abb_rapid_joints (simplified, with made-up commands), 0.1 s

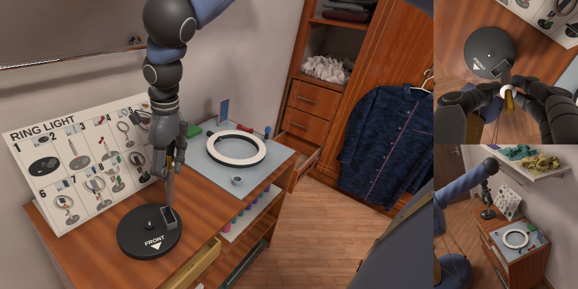R joints 116 4 -118 112 -58 14 -108, 612 129 198, 2 -2 -100, 56 -83 3, 15, tips 0 -19 176, 15 18 177, -15 19 178. Torso joints 638. Base. Camera 178 380 617, 60 -57 -56, -65 -75 7
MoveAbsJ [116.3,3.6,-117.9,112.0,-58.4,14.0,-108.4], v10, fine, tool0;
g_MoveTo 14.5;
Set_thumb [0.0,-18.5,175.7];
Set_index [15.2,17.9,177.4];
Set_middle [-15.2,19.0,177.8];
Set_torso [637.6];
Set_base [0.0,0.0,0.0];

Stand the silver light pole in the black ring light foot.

MoveAbsJ [116.2,-1.0,-116.9,108.0,-57.9,15.6,-115.9], v400, fine, tool0;
g_MoveTo 0.3;
Set_thumb [0.0,-7.8,171.4];
Set_index [15.2,10.1,174.9];
Set_middle [-15.2,9.1,174.5];
Set_base [0.0,0.1,0.0];
